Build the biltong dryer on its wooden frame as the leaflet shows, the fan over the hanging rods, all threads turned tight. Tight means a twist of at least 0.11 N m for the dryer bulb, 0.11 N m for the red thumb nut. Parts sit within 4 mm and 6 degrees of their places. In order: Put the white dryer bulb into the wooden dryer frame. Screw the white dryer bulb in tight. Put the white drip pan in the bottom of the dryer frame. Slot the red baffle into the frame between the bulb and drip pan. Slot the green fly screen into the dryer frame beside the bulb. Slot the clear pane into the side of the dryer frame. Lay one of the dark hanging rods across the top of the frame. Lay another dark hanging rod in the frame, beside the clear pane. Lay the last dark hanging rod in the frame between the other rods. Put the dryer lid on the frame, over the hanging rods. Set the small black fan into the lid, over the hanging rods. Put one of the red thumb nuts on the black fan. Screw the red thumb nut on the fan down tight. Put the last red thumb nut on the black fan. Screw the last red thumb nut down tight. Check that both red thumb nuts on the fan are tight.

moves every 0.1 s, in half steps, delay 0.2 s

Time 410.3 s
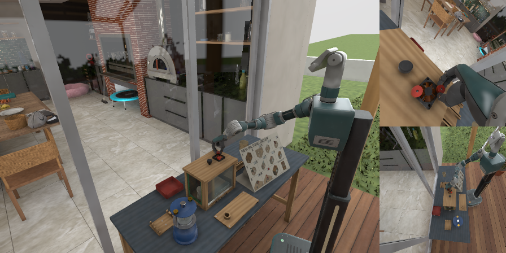C525 R538697555501600500417501556016t511529624i525559625m506561625r490543556l478542551e628660587

Rt501498500i500502500m500502500
Rt501498500i500502500m500503500
Rt502494500i500508500m500507500r500499502l500499501
Rt503495500i499509500r500497503l500500503
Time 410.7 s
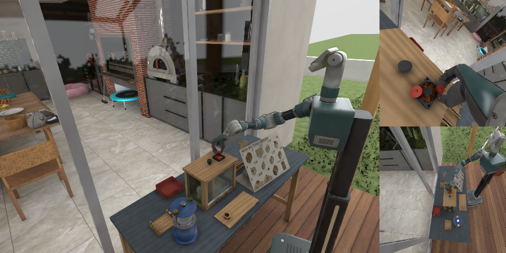C525 R538697556501600500417501556021t511527624i525562625m506563625r490543556l478542551e628660587

Rt503498500i499506500r500498506l500499504
Rm501502500r500499504l501497504
Rr500500503l501498505
Rt501501500r500500502
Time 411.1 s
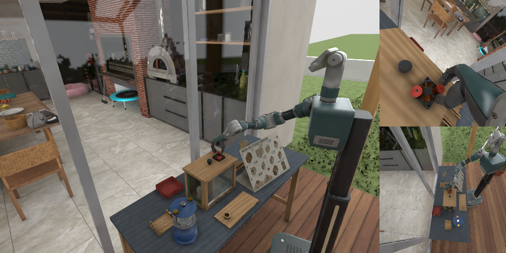C525 R538697556501600500417501556031t514523624i524570625m506570625r490540561l478539556e628660587

Rr500500502
Rr500500502l500500502
Rr500500502
R501492497t500497500i500503500m500503500r500500502
R503474496r500500502
R504452496t500496500i500504500m500504500
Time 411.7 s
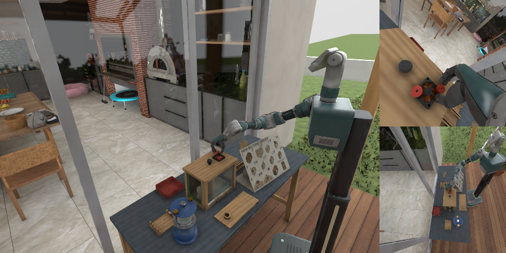C525 R538697556501600500417501556032t515524624i524570625m507570625r490540565l478539560e628660587

R511438495t500492500i500507500m500508500
R519432493t500496500i500503500m500503500
R529430490t500492500i500507500m500507500
R530432489t500497500i500502500m500502500e494474514
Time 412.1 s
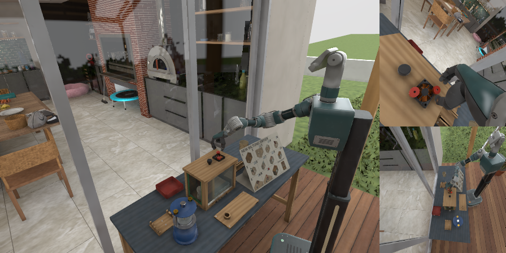C525 R540686555501600500417501556046t515517624i524577625m507578625r490540566l478539560e627656588

R526444489t500493500i500507500m500507500
R518460491t500489500i500511500m500511500
R510480493t501489500i500511500m500511500
R503492496
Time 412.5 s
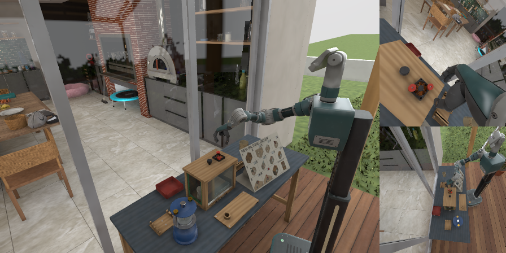C525 R544675554501600500417501556056t514511624i524582625m507583625r490540566l478539560e626652590

hold
Rt500499500
hold
hold
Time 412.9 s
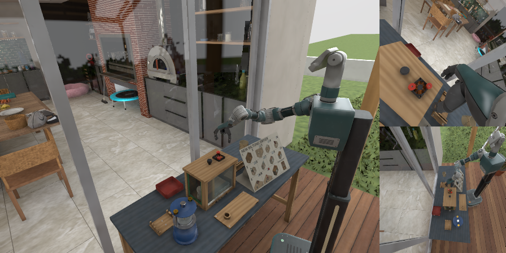C525 R545673554501600500417501556074t515502624i524591625m507592625r490540566l478539560e626652591

hold
hold
hold
hold
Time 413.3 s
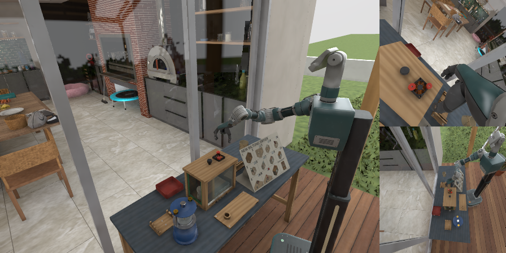C525 R545673554501600500417501556075t515502624i524591625m507592625r490540566l478539560e626652591

hold
hold
hold
hold
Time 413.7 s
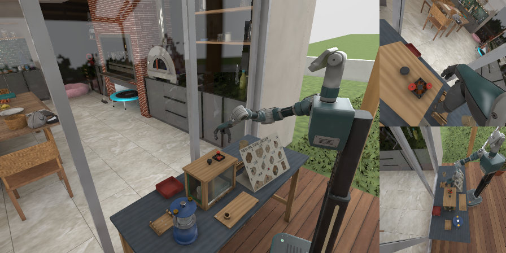C525 R545673554501600500417501556075t515502624i524591625m507592625r490540566l478539560e626652590

done
